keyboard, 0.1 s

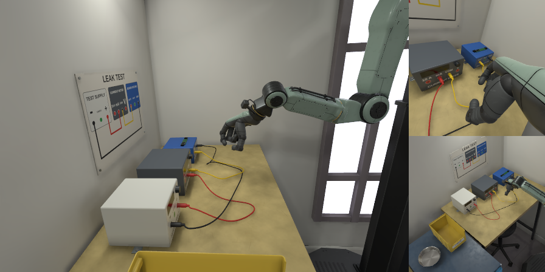R 80 314 777, -31 94 -17, -46 0 89, 27, tips 22 24 128, 22 88 131, 8 52 89, -13 48 79. Camera 457, -2 32 95, 100 5 0

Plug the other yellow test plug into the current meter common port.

esc
